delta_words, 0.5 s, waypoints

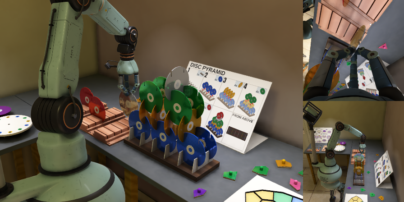R -97 523 1359, 2 100 -3, 70 1 71, 0, tips 0 -8 146, 5 4 146, -6 4 145. Base. Camera 687, 0 38 92, 100 -1 0

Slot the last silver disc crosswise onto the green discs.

R right 26 up 137 near 35 tipnear 1 ccw 31 tipleft 1 open 22t500522486i476485479m524484480
